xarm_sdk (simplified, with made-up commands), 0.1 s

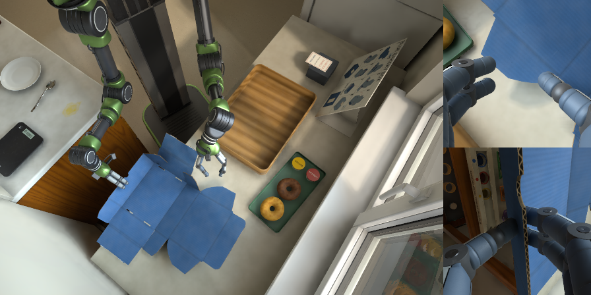R 457 -467 857, 66 29 -69, 64 28 72, 0, tips 0 -6 144, 12 8 146, -12 8 146. L 681 -123 995, 60 -23 -77, -50 -86 -14, 40, tips 0 29 146, 12 -28 146, -12 -28 146. Base. Camera 999 -258 2120, -32 18 -93, 56 83 -3
right.set_servo_cartesian([457.2, -466.9, 857.2, 134.0, -0.1, 113.6])
right.set_gripper_position(0)
right.move_thumb(0.0, -6.0, 144.0)
right.move_index(11.5, 8.1, 145.9)
right.move_middle(-11.5, 8.0, 145.7)
left.set_servo_cartesian([681.1, -123.0, 994.5, -170.0, -38.9, -36.5])
left.set_gripper_position(270)
left.move_thumb(0.0, 29.1, 145.7)
left.move_index(11.5, -28.1, 146.4)
left.move_middle(-11.5, -28.2, 146.4)
base.move(0.0, 0.0, 0.0)

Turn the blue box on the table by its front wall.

right.set_servo_cartesian([455.6, -456.5, 857.1, 134.0, -0.2, 110.6])
right.move_thumb(0.0, 16.2, 131.0)
right.move_index(11.5, -11.3, 136.3)
right.move_middle(-11.5, -9.9, 136.8)
left.set_servo_cartesian([681.2, -122.9, 994.4, -170.0, -38.9, -36.5])
left.set_gripper_position(271)
left.move_thumb(0.0, 29.0, 145.8)
left.move_index(11.5, -28.7, 146.5)
left.move_middle(-11.5, -28.8, 146.5)
